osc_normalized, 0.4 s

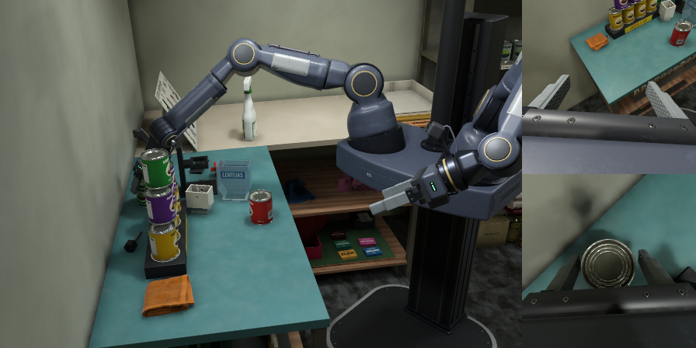R 540 -661 66, 14 -49 -86, -96 -27 0, 83. L 458 151 283, 44 -74 -51, -90 -37 -24, 110. Base. Camera 1189 619 766, -60 -67 -44, -73 68 -4

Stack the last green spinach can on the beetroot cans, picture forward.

[0.001, -0.001, -0.076, 0.000, 0.000, 0.000, -0.50, 0.000, 0.000, 0.000, 0.000, 0.000, 0.000, -1.00, 0.000, 0.000, 0.000]
